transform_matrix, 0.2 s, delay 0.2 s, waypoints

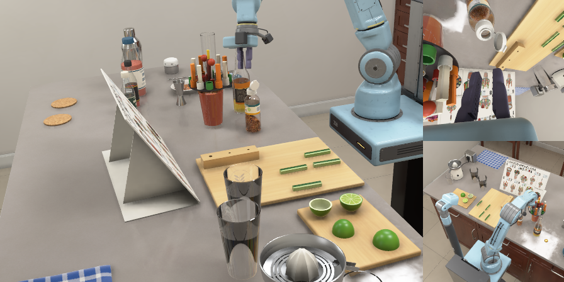R 504 2 222, 16 33 -93, -67 73 15, 17. Base. Camera 930 1490 714, -18 -89 -43, -97 23 -8
matrix: -0.730 -0.666 0.155 0.504 -0.597 0.731 0.330 0.002 -0.333 0.148 -0.931 0.222; gripper: 0.017
base: 0.000 0.000 0.000

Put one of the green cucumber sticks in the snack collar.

matrix: -0.896 -0.443 -0.040 0.495 -0.443 0.883 0.157 0.094 -0.034 0.158 -0.987 0.178
base: 0.000 -0.001 0.000
